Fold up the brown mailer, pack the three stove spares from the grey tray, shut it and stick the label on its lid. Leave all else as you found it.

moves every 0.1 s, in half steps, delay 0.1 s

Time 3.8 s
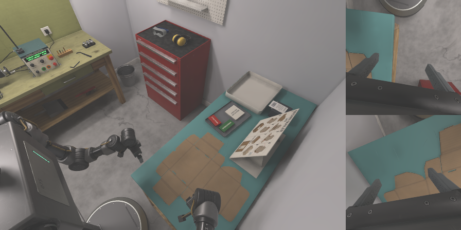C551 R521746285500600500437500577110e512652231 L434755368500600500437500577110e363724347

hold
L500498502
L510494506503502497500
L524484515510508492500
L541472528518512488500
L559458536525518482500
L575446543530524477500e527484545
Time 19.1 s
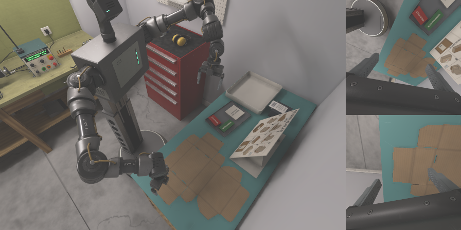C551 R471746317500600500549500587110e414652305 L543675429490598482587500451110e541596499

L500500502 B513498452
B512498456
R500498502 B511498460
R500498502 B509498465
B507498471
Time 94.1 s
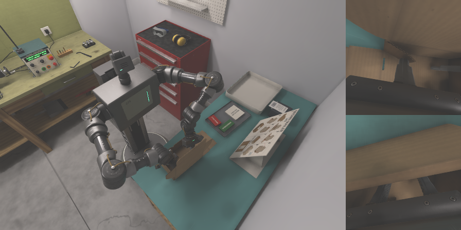C551 R496774362527594522436500577060e430689314 L524765370518581444417482447000e553675443

L512502481
L506500492
L499502521501502506500
L493504551507504515500
L502504571512506526500
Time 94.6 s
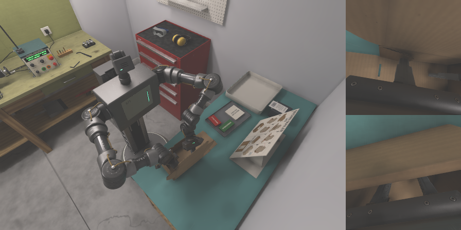C551 R496774362527594522436500577060e430689314 L525765369518580444417482447000e554676444

L517502574514508534500
L537502565515510538500
L548498559517508539500e534502605
L539482563521506538500
L517462574522504536500
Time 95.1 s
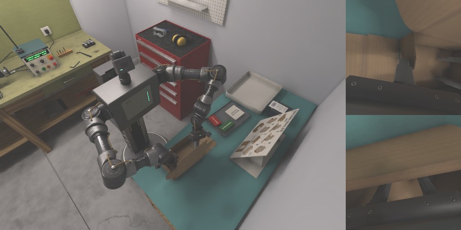C551 R496774362527594522436500577060e430689314 L531765385491588454421466449000e563676469

L498454582526502533500
L493456588528500533500
L487462589530500532500
L479470587529502530500
L461490583528502526500
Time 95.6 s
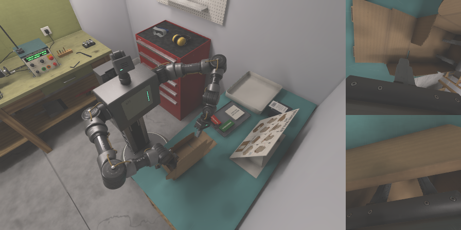C551 R496774362527594522436500577060e430689314 L531755404469590471431457442000e564671482

L446512572526502523500e504506518
L444552541516500515500e506530492
L453578509e508542470
L484566483501502496500e506532462
L515530468497502486500e498506464
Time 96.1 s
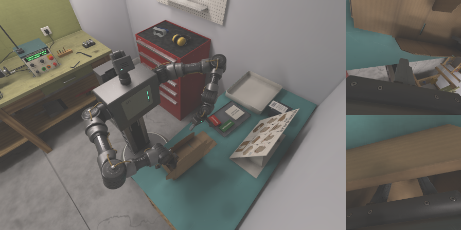C551 R496774362527594522436500577060e430689314 L519762417455588485437457435000e565675484

L537504457494502481500e495488468
L540500452491500479500e493486469
L534502441492500481500e490486457
L521502430493500485500e491492449
L501500422493500487500e485496434
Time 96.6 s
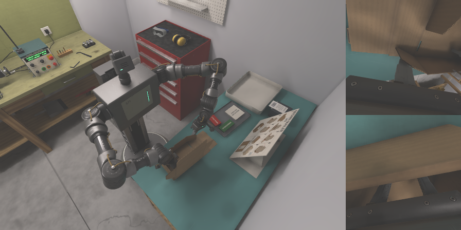C551 R496774362527594522436500577060e430689314 L526765406468593481430463438000e563674472

L481500424493500489500e482496430
L465502436498500490500
L456502448502500491500
L445502465506500490500
L440500479506500492500
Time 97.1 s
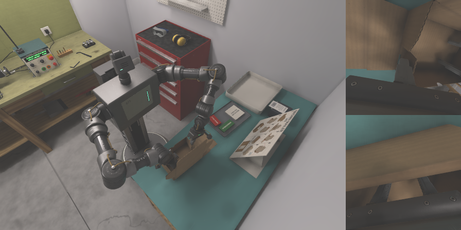C551 R496774362527594522436500577060e430689314 L520765391475595480427468439000e559673457

L439500495505500495500
L444500508503500497500
L454502516
L467502518
L480502513
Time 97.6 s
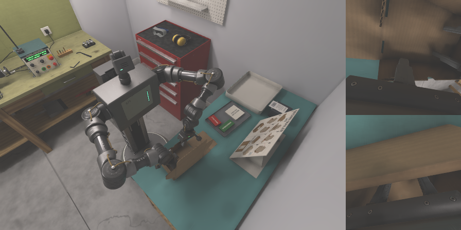C551 R496774362527594522436500577060e430689314 L506765390480597483426474438000e554671447

L493504506
R502520498 L523506491e501498504
L551506480502500502500
L577502485498500498500
L580502500495500495500
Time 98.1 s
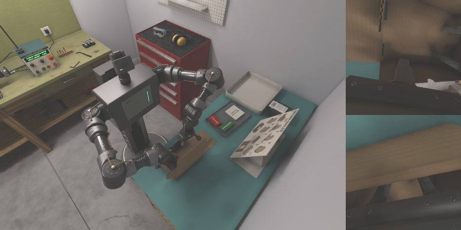C551 R496774363526594522435500576060e430689314 L510765389480597483426474438000e555671449

L573502525494500493500
L566502538496500491540
L574502545499500488540
L590504543503498487540e511486547
L598508544507498486535e510486545
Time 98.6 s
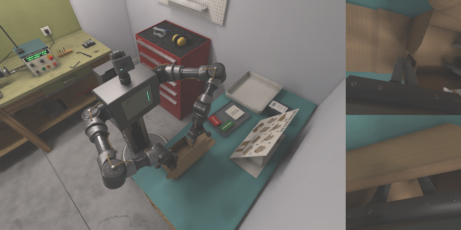C551 R496774363526594522435500576060e430689314 L528765397488597480424478439022e560670462

L598510544509498486500
L593518547509498486500
L583524549507498486500
L553520535
L524510515
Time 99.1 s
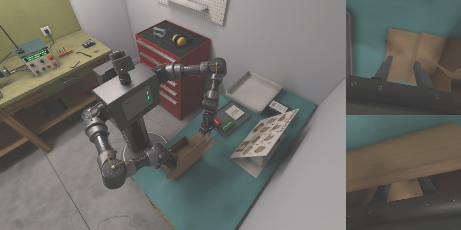C551 R496774363526594522435500576060e430689314 L548768408498599485423489437050e562670470

L506504501502500500500
L501502496
hold
L500510500
L497526505500498500500
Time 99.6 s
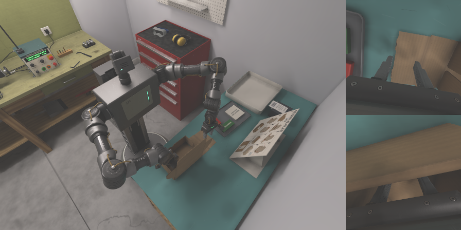C551 R496774363526594522435500576060e430689314 L551769410500599486423491437050e562671471

L495534505500496500500e506526501
L494528501e506530499
L495518495e503524495
L491508488e500510490
L489506486e499508488
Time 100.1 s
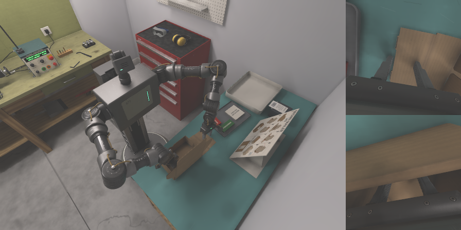C551 R496774363526594522435500576060e430689314 L550774411501599486424492435051e563675471

L489504488
L496500493
L496496493
L496490493
L494486491
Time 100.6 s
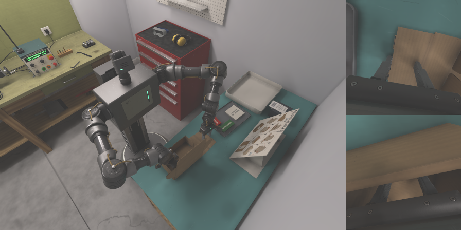C551 R496774363526594522435500576060e430689314 L549774410501599487424492435051e563675470

L494482491
L493482489
L492482490
L491482488
L489482486
